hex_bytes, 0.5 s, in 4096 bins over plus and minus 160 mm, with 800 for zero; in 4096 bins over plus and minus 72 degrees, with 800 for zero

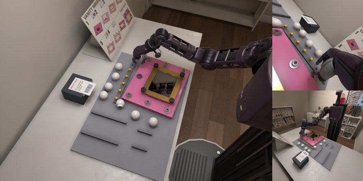R 50 863 789, 1 100 -1, -100 1 8, 13, tips 12 21 104, 12 58 105, 6 36 62, -8 34 55, -18 32 49. Base. Camera 943, 3 82 57, 100 -4 0

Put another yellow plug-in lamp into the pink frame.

8A3A1287380080484DD3D8008008008008008008008008008008008007FD80D80B800800800
